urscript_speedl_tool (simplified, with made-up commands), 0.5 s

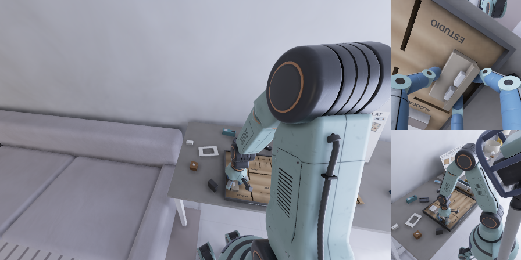R 191 658 302, 5 100 -1, -99 5 15, 44, tips 0 -33 147, 23 17 145, -23 17 145. Base. Camera 692, 0 69 72, 100 0 0

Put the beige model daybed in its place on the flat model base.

speedl(in_tool([0.002, -0.001, -0.002, 0.00, 0.00, 0.00]), a=5)
rq_move(154)
set_thumb([0.000, -0.031, 0.004])
set_index([0.019, 0.015, 0.004])
set_middle([-0.019, 0.017, 0.004])
set_base([0.000, 0.000, 0.000])
